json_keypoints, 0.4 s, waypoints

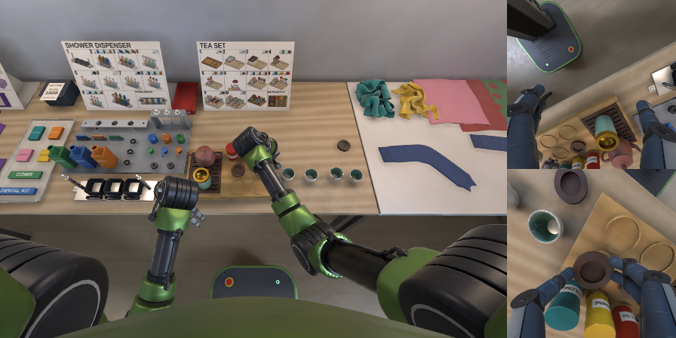R 537 -43 888, 0 -1 -100, -60 80 -1, 48, tips 0 -32 144, 12 32 146, -12 33 146. L 341 232 967, 0 0 -100, 57 82 0, 126, tips 0 75 145, 12 -74 146, -12 -74 146. Base. Head 0 62. Camera 97 1 1694, 47 0 -88, 0 -100 0
{"right": {"points": [537.5, -42.4, 1008.2, 557.5, -70.4, 888.4, 516.8, -16.5, 888.0], "thumb": [0.0, -31.8, 144.5], "index": [11.5, 32.2, 146.3], "middle": [-11.5, 33.4, 146.3]}, "left": {"points": [340.9, 231.3, 1086.5, 382.3, 292.0, 966.7, 299.3, 171.8, 966.3], "thumb": [0.0, 75.3, 145.3], "index": [11.5, -74.2, 146.4], "middle": [-11.5, -74.2, 146.4]}, "base": [0.0, 0.0, 0.000], "head": [-0.001, 1.082]}

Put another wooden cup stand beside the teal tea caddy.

{"right": {"points": [543.3, -19.1, 1004.2, 559.4, -40.8, 884.2, 527.0, 1.8, 884.1], "thumb": [0.0, -8.8, 137.4], "index": [11.5, 12.7, 141.5], "middle": [-11.5, 12.5, 141.4]}, "left": {"points": [340.9, 231.3, 1086.6, 381.9, 292.0, 966.7, 299.6, 171.3, 966.4], "thumb": [0.0, 76.1, 145.1], "index": [11.5, -74.2, 146.5], "middle": [-11.5, -74.2, 146.5]}, "base": [0.2, 0.1, 0.000], "head": [-0.014, 1.071]}
